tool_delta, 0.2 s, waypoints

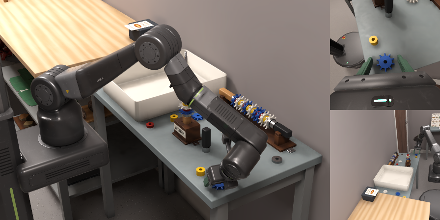R 131 959 1278, -18 75 63, 96 0 27, 72. Base. Camera 979, -2 49 87, 100 4 0

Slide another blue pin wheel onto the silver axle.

R499500500499500502460 B500500500
